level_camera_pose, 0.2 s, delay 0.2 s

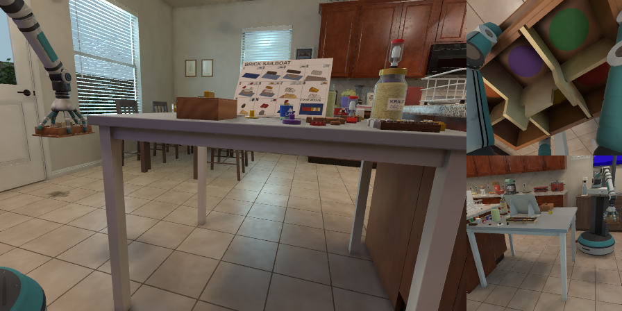R -840 141 1202, 0 100 0, 97 0 -24, 144, tips 0 -82 147, 108 -35 133, 46 64 147, -45 64 147, -108 -35 134. Base. Camera 888, 1 21 98, 100 -3 0
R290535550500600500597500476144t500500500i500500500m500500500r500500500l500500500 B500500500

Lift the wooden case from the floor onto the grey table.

R290526550500600500597500476129t499527502i493502506m505478501r497478501l505502504
